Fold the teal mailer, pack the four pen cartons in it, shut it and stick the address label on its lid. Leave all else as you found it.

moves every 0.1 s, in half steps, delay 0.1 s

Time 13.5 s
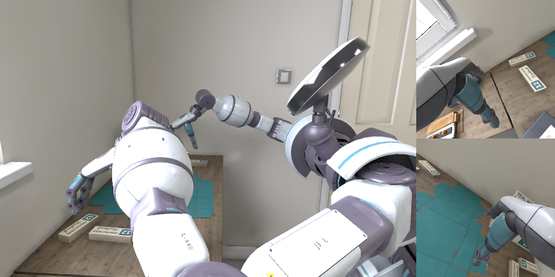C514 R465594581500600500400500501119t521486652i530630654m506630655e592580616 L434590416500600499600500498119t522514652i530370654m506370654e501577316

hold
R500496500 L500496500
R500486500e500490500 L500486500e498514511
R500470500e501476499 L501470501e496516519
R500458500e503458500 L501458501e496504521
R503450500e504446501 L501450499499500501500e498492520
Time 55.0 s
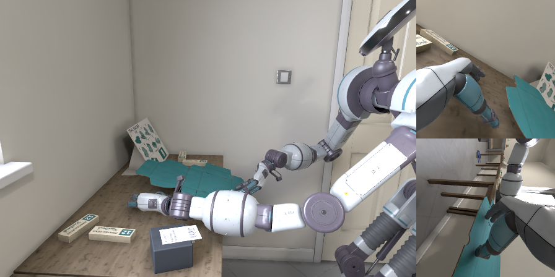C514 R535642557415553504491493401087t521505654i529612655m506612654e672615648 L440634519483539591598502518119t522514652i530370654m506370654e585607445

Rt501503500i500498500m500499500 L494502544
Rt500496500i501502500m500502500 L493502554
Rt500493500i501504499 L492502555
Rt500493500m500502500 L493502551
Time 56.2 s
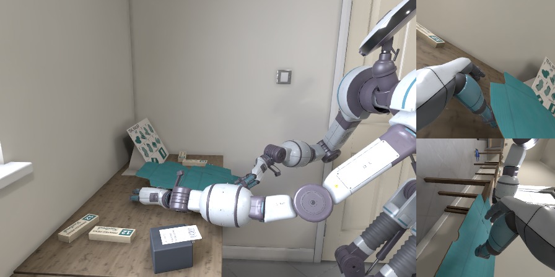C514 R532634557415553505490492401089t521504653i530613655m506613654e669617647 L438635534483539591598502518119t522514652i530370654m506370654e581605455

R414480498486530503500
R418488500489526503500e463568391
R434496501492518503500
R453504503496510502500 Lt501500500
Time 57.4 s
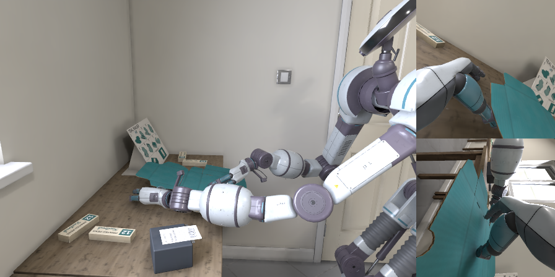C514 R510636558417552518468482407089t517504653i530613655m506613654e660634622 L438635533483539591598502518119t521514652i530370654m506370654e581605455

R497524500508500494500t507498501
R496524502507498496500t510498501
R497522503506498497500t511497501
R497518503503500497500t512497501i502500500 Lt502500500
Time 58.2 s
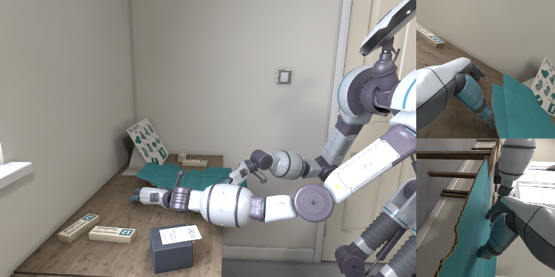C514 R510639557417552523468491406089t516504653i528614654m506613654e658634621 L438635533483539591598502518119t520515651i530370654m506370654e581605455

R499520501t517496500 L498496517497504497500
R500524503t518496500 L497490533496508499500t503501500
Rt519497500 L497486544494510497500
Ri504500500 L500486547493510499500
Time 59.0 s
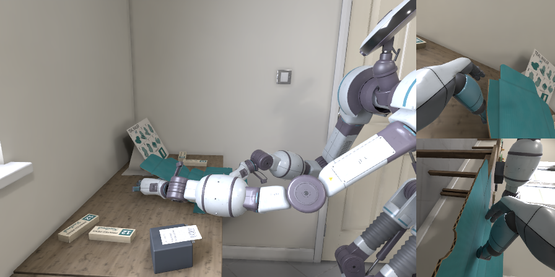C514 R509638557417551524468491406090t517503653i529613654m506613654e658634620 L440630543493545589600503506119t520513652i530370654m506370654e577599459

Rt523498499 L511480521489516498500
L510484518489516498500t505502500
Rt523497499 L513484515490516496500
Rt524498500 L516486515491518497500
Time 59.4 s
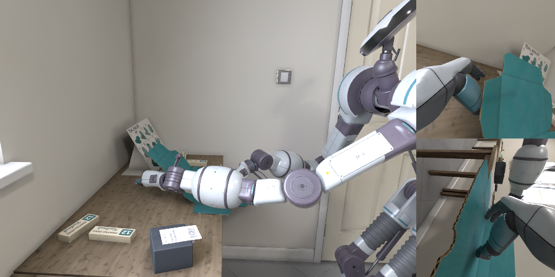C514 R509638558417551523468491406090t519503653i530613655m506613654e658634621 L443625547504551586600502494119t522513652i530370654m506370654e573594459

L523486513491518497500
Rt525498500 L529488513493518499500t502502499
Ri504501500 L533494512493518499500t501503499
L536498512494518500500t500505499
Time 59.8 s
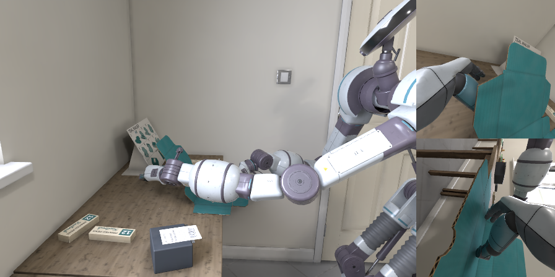C514 R509638558417550524468492406090t519503653i530613655m506613654e658634621 L449622549516556581598501480119t524511653i530370654m506370654e571591458

Rt525498499 L536502512493520502500
Rt526498499 L536510512493520502500t499506498
L536512514492518500500t499507498e498498490
L539514514490516502500t499507498
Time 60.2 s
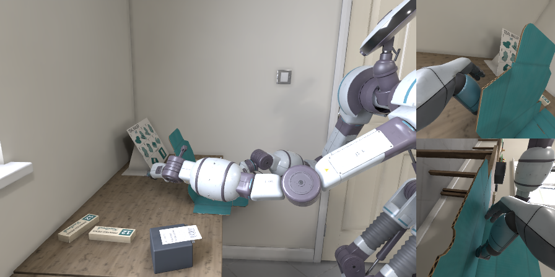C514 R509638558417550524468492405090t520503653i530613655m506613654e658634621 L456622551525560576595501469119t523511653i530370654m506370654e572592457

Rt526498499 L537514513489514503500
Rt527498499i504501499 L539518512489510503500t500507498
L539514512490506505500
L540508507492504503500
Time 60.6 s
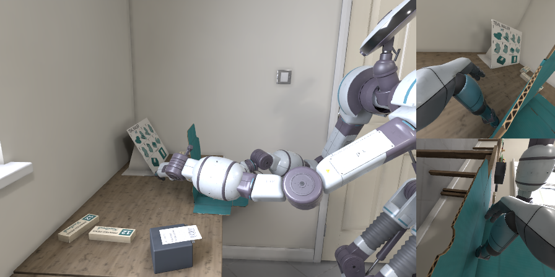C514 R509638558417550524468492405090t520503653i530613655m506613654e658634621 L464625553530566569591500460119t522513652i530370654m506370654e573593454

L540504502492502503500
Rt526498499i503500501 L541506500493500502500
L540510499494500503500
L540514499494500503500
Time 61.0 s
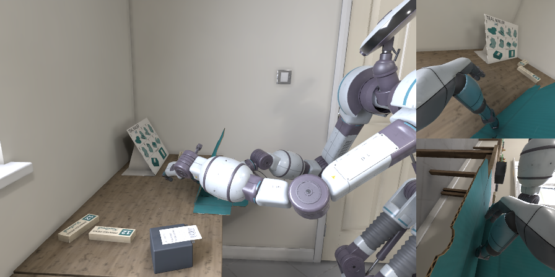C514 R509638558417550524468493406090t520503653i530614654m506613654e658634620 L473626554529571564591500458119t521515651i530370654m506370654e576597448

Rt525498499 L537520499494500503500
L530522501496500502500t501503499
L518518501497500500500t501503499e508506486
Rt525498500
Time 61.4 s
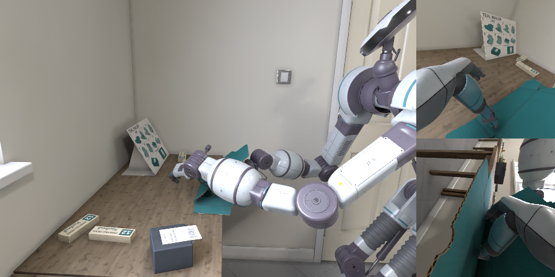C514 R509638558417550524469492405090t520503653i530613655m506613654e658634621 L480628553528574562591501458119t521513652i530370654m506370654e580601443

Rt524498500i503501500
Rm499501500 L503516506t501509497
Lt501510497
Ri503501500
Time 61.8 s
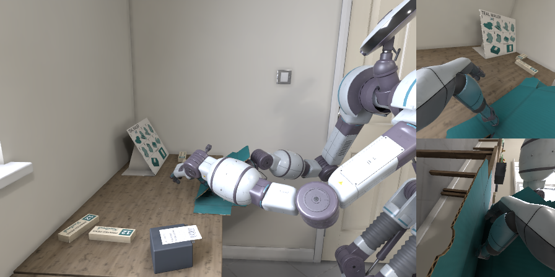C514 R510638558417550524469493405090t520503654i530613655m506613654e658634621 L480628553529574560590499457119t521510653i530370654m506370654e579600442

Rt524498499 Lt501511496
Rm499501500 Lt501511496
Rt523498499 Lt501512496
R499528501
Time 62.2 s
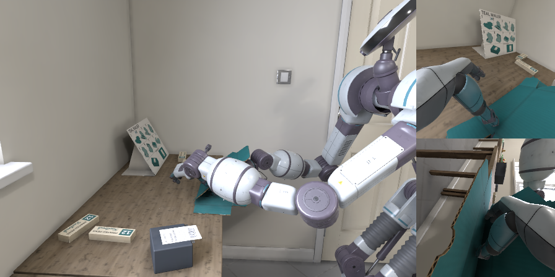C514 R510638558417550524469493405090t520503653i530613654m506613654e658634621 L480628553529574560590499457119t521511652i530370654m506370654e579600442

Rm498502500 Lt502512496
hold
Lt502513495
Rt522498500i503501501
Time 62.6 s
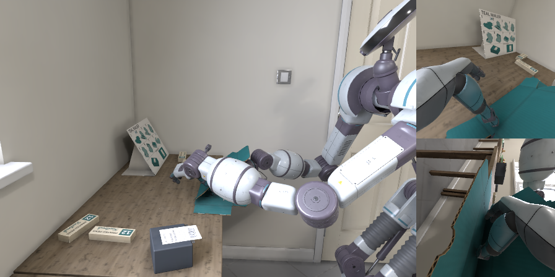C514 R510638558417550523469493405090t520503653i530613654m506613654e658634621 L480628553529574560590499457119t521512653i530370654m506370654e579600442

hold
Lt501514495
hold
hold
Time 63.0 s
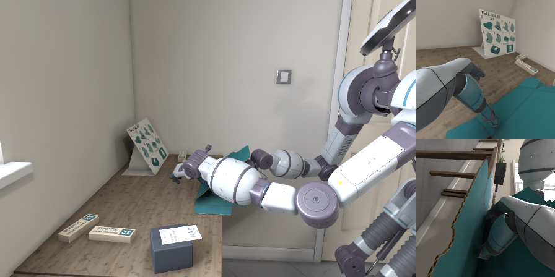C514 R510638558417551523469493405090t520503653i530613655m506613655e658633622 L480628553529574560590500457119t522512652i530370654m506370654e579600442

Lt501513495
Ri503502499
Rt521498499
Lt500511495
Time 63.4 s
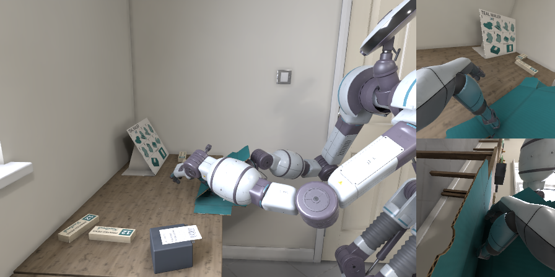C514 R510638558417551523469493405090t520503653i529613655m506613655e658633622 L480628553529574560590499457119t523515651i530370654m506370654e579600442

Lt499510496
Lt498509496
Ri504501500 Lt498508497
Lt498506497
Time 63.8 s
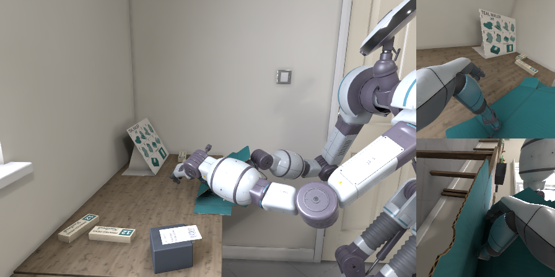C514 R510638558417550523469493405090t520503653i529613654m506613654e658633622 L481628553529574560590499457119t523518651i530370654m506370654e579600442

Lt497505497
Rt521499500 Lt497504498
Lt496503498
R497504500500500500500i504501501 L496504502500500500500t496502499
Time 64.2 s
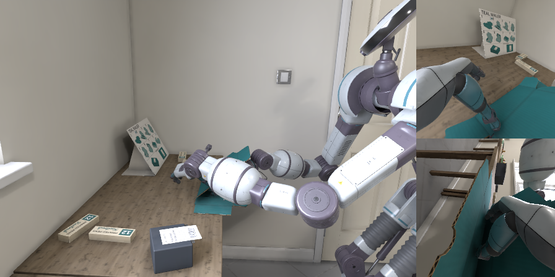C514 R510638558417550523469493405090t520503653i529613654m506613654e658634621 L481628553529574560590499457119t523518650i530370654m506370654e580600442

Rt520499500 L496504502
Lt495504498
R499512501t514499500
Rt513499500i501500500 Lt495504498
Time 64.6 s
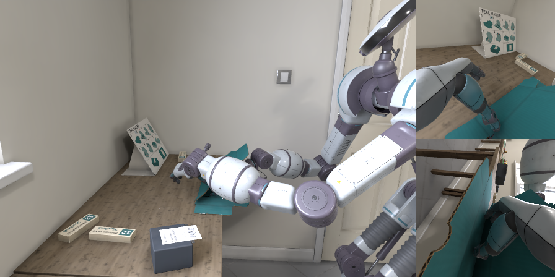C514 R510637558416549524470495405091t525503653i532614655m506614654e657633622 L481627554530574560590498457119t522519650i530370654m506370654e579599442

R499520501491502497500t512499500 L500512500t495505497
R499536501484504493500t511499500i500499500 L503520500503498506500
R497544503483504492500t511499500i499499500 L503524500504496507500t494506497
R496542504 L501522499503498506500t494506497
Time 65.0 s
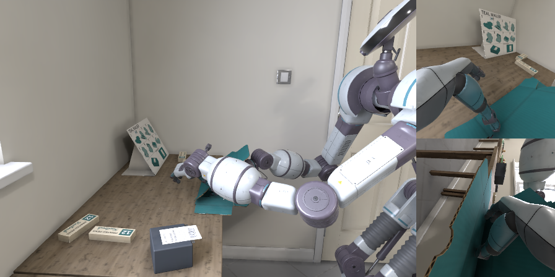C514 R510638557417551523468492405091t519503653i530614655m506614654e658633621 L481628554529574561591499458119t522520649i530370654m506370654e579600442

Lt493507496
Rm498500500 Lt493506496
Rt522498501i504499500
Ri505499499 L499518501t492505497
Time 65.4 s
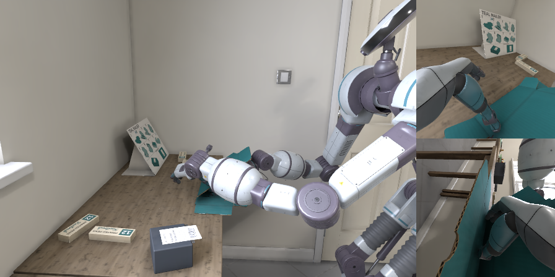C514 R510639557417551523468490406090t515503653i527614655m506614654e659634621 L481628554529574561591499458119t523520649i530370654m506370654e580601442

Rt523498500m499499500
Ri506498500 Lt491506497
Rt524498500 Lt491505497
Rt525499500i506498501 Lt491504497
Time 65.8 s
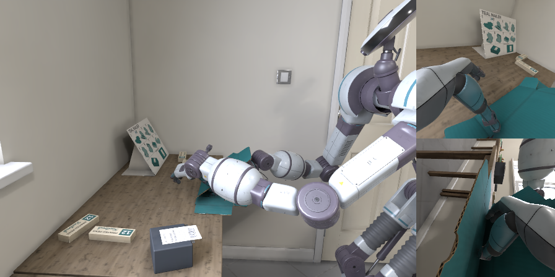C514 R510639557417551523468490406091t515503652i528614654m506614654e659634621 L481628553529574561591499458119t522521649i530370654m506370654e580601442

hold
Rt526499501i506497502
Ri507497502m497499501 Lt490503497
Rt527499501
